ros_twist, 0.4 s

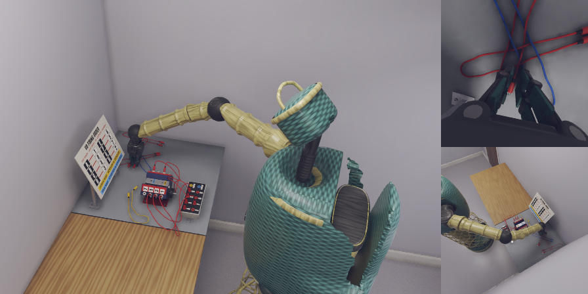R 944 -453 30, 13 -9 -99, -97 -19 -11, 16. Base. Camera 56 934 1534, 21 -73 -65, -94 -34 8

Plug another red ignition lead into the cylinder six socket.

twist: {linear: {x: 0.002, y: -0.002, z: -0.016}, angular: {x: 0.00, y: 0.00, z: 0.00}}
gripper: {position: 0.016}
cmd_vel: {linear: {x: 0.000, y: 0.000}, angular: {z: 0.000}}
